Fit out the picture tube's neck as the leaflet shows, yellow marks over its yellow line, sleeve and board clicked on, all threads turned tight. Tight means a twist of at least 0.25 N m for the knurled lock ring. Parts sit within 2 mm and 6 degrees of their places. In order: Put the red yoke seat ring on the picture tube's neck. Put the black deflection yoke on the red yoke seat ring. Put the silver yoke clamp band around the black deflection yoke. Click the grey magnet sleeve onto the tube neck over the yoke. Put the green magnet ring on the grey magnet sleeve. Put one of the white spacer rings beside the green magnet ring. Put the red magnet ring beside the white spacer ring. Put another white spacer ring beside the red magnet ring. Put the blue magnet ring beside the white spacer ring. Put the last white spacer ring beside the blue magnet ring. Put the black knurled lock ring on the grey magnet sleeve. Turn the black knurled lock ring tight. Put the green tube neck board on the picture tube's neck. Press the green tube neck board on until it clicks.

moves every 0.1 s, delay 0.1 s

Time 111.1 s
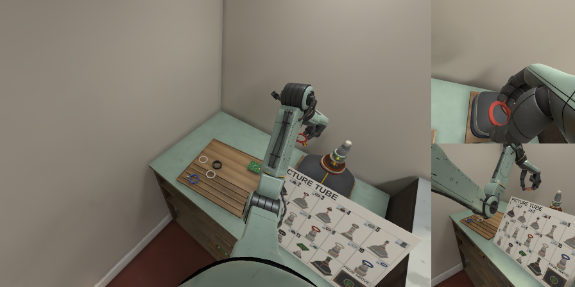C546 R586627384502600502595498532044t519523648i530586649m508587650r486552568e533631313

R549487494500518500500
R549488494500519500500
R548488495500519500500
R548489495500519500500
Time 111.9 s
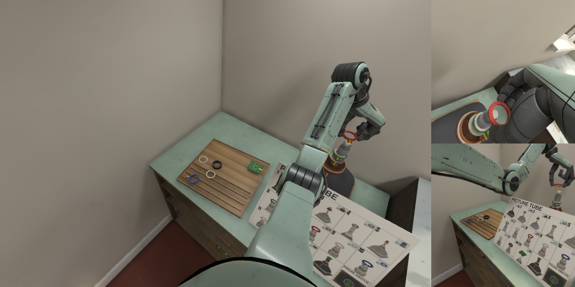C546 R625622379500600502598500481044t519523648i530586649m508587650r486552568e552609319

R501515500500501499500
hold
hold
R500500500
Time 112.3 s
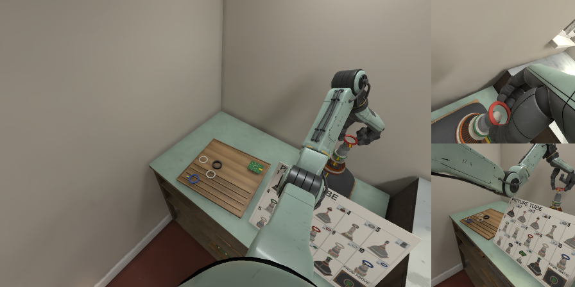C546 R625626379501600502598499480044t519523648i530586649m508587650r486552568e552611318

R500501500
R499505501498500500500
R499510501497500500500
R500518500
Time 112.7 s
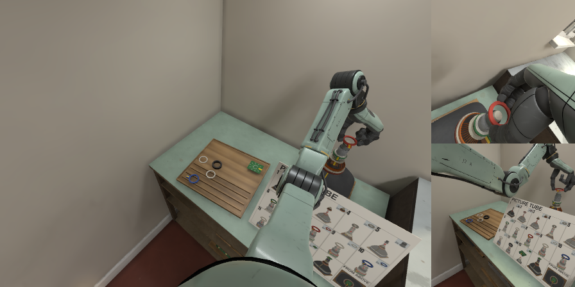C546 R625628379501600499598499480044t519523648i530586649m508587650r486552568e552611318

R500523500
R500517500500503500500
R500507500500506500500
R500502500500507500500
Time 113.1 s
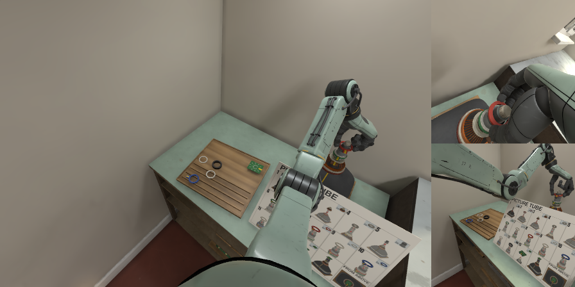C546 R625635379501600499597499475044t519523648i530586649m508587650r486552568e551613318

R499502500500507500500
R500502500500507500500
R500501500500507500500
R500502500500506500500
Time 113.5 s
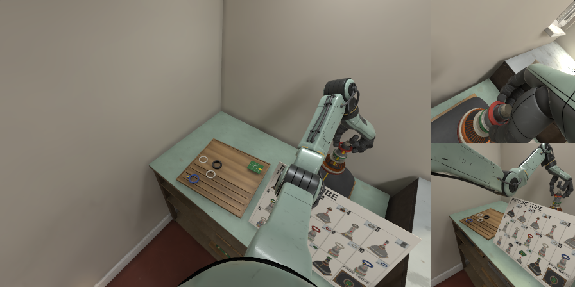C546 R625636379501600499594499465044t519523648i530586649m508587650r486552568e551610319

R500502500500505500500
R500500500500504500500
hold
hold
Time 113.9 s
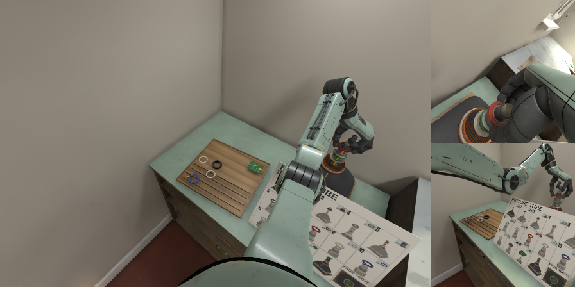C546 R625636379500600499592499460044t519523648i530586649m508587650r486552568e551608320

hold
R500507500
R500514500
R500515500
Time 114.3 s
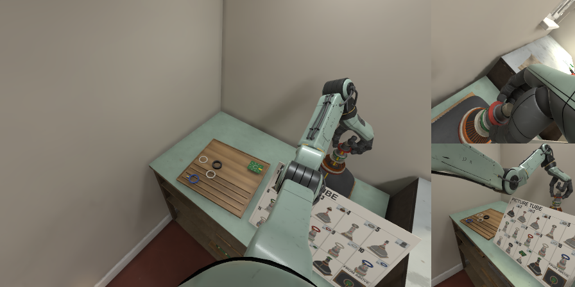C546 R625640379500600499592499460044t519523648i530587649m508587650r486552568e551609320

R500511500
R500508500
R500506500
R500503500
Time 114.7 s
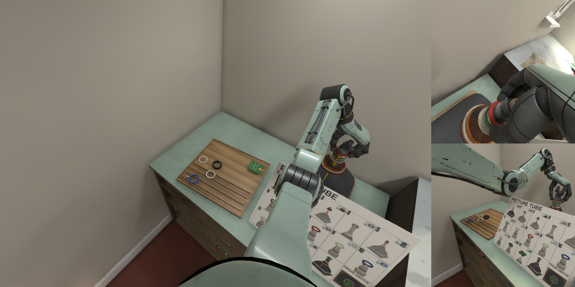C546 R625643379500600499592499460044t519523648i530586649m508587650r486552568e551611319

hold
hold
Rt500509499i500496500m500495499
Rt500503500i500499500m500498500
Rt500499500i500501500m500501500
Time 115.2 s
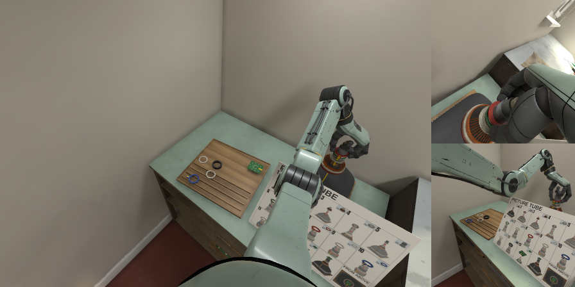C546 R625644379500600499592499460045t519522649i531587650m508587650r486552568e551611319

hold
Rt500499500i500501500m500501500
Ri500501500m500501500
Rt500497500i500503500m500503500
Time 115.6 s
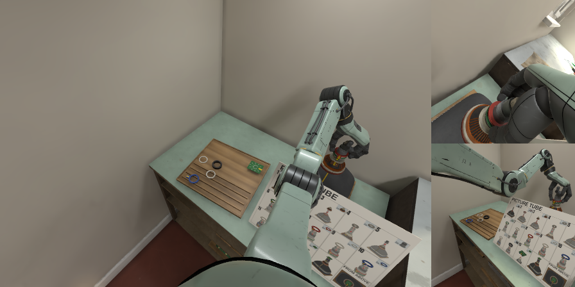C546 R625644379500600499592499460048t519521649i531588650m508589650r486552568e551611319

Ri500503500m500503500
Ri500503500m500504500r500499502
Rt501500500i500502500r500497507
Rr500497508
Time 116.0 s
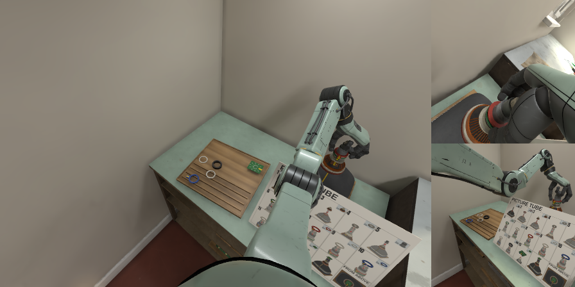C546 R625644379500600499592499460054t519518649i531592650m508593650r486551570e551611319

Ri500501500r500498508
Rr500499505
Rr500500504
Rr500500502
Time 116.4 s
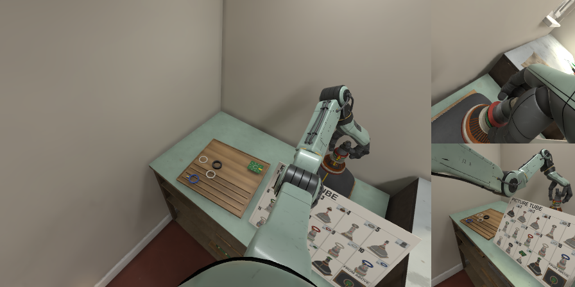C546 R625644379500600499592499460055t520519649i531592650m508593650r487548579e551611319

R500498500t500502500i500499500m500498499
R500488500t500503500
R500474500t500507499i500497500m500496499r500500498
R499460500t499500500i500501500m500501500r500500501
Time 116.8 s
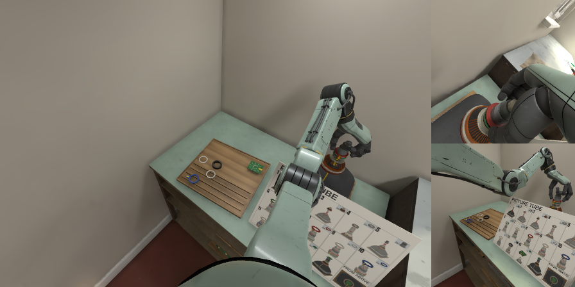C546 R625638379501600499592499460050t520522648i531591650m508591649r486548579e551609320

R497451500500498500500t500504500i500498500m500498500r500500499
R491452500500493500500t500498501i500500501m500500501r500500501
R484460501499488500500t500499500i500499500
R479477501499484501500
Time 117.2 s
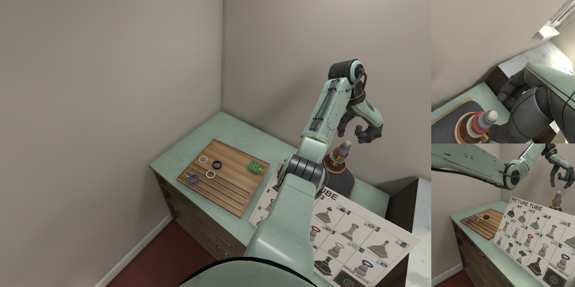C546 R622618379501600499595499469048t519523649i531591650m508590650r486548579e551604322

R476492501500482501500
R472503502500481500500
R468508502500481500500
R461514502500481501500
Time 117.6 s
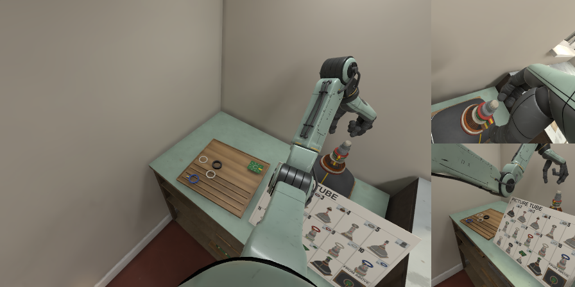C546 R609618380501600499600499497049t519522648i531590650m508590650r486548579e545615320

R455519503500482501500
R452524503500485501500
R452527503499487501500
R452529503499488501500
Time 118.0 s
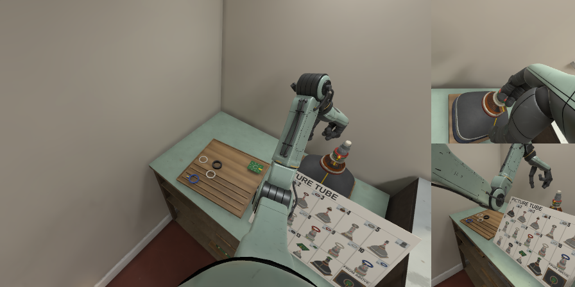C546 R589627382501600500598499522049t519522648i531590650m508590650r486548579e534629314

R453529503500489501500
R453529503500489501500
R453529503500489501500
R453528503500489501500
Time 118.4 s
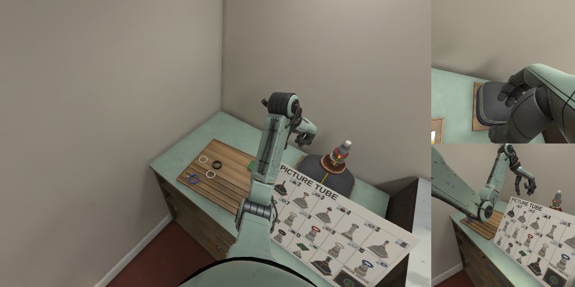C546 R568640383501600500592499538049t519522648i531590650m508590650r486548579e522641307

R453528503500489500500
R453529503500489500500
R453529503500489501500
R453528502500490501500
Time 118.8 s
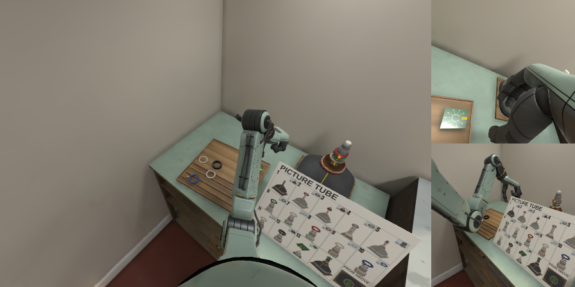C546 R547653385501600500585499553049t519522648i531590650m508590650r486548579e511649299

R453528502500489501500
R453529503500489501500
R453529503500489501500
R453528503500489501500
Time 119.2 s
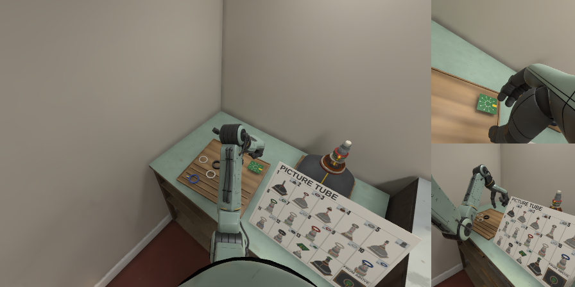C546 R526665386501600500575499566049t519522648i531590650m508590650r486548579e503654290

R453528503500489501500
R453528503500489501500
R453528503500489501500
R454528502501489501500
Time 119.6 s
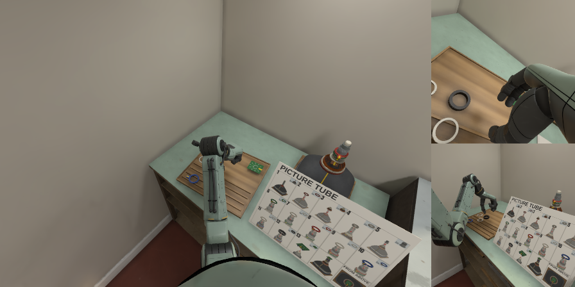C546 R506678387501600499563500578049t519522648i531590650m508590650r486548579e497657284

R458527502501490501500
R470523502500493500500
R482519501500496500500
R492511501
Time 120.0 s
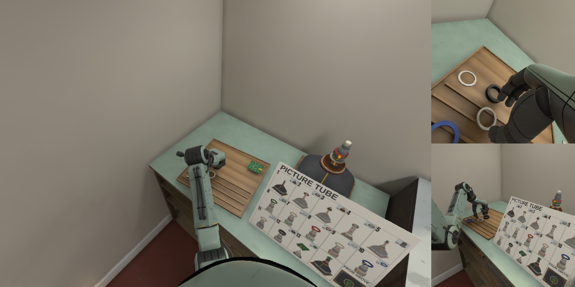C546 R493687388501600499554500584049t519522648i531590650m508590650r486548579e494658281

hold
hold
hold
R500508500501500501500
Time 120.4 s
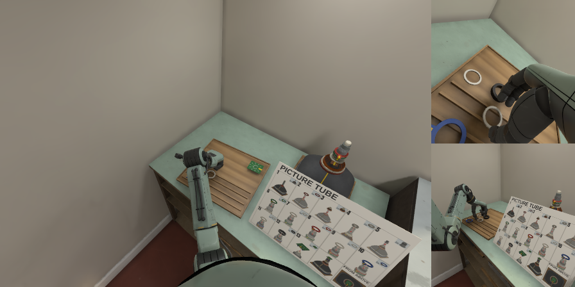C546 R491689388500600500553500585049t519522648i531590650m508590650r486548579e494659281

R500515501
R501515500
R501511500
R500510500
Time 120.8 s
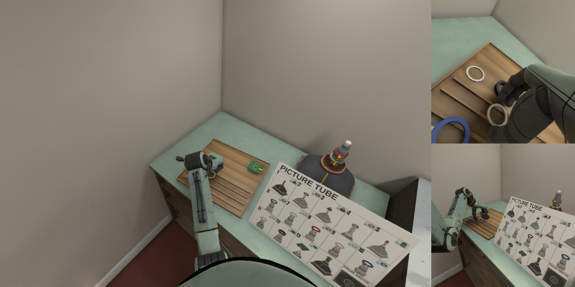C546 R491695389500600500553500585049t519522648i531590650m508590650r486548579e494659279

R500508500
R500504500
Rm500501500
hold
hold
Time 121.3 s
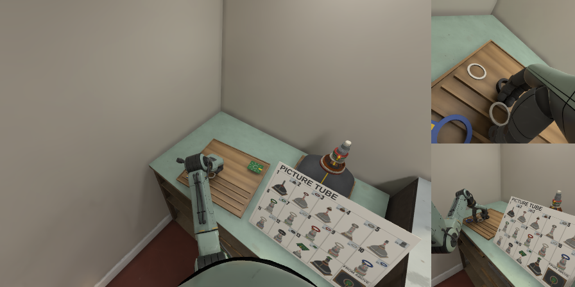C546 R491696389500600501553500585049t519522648i531590650m508590650r486548579e494660279

hold
Rm501500500
Rt500504500i500496500m500496500
Rm500495500
Ri500496500
Rt500505500i500496500m500495500
Ri500496500m500495500
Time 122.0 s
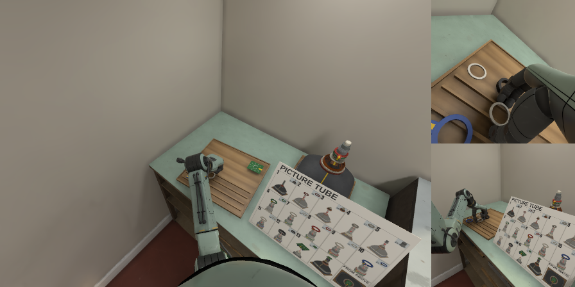C546 R491696389499600500553500585044t519522648i531586650m508586650r486548579e495660279

Rt500501500i500496500
Rt501503500i500501500m500500499
Rt501507499i500499500m500499499r500500499
Rt501511498i499498499m500497499r500500496
Rt501512498i499496499m500496499
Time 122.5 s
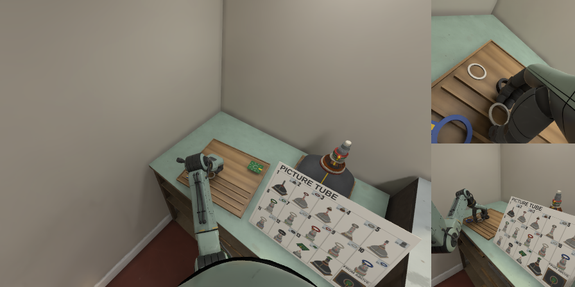C546 R491696389499600500553500585042t519523649i531584650m508584649r486548579e495660279

Ri499495499m500495499r500500496
Rr500500497
Rr500500497
Rr500501497
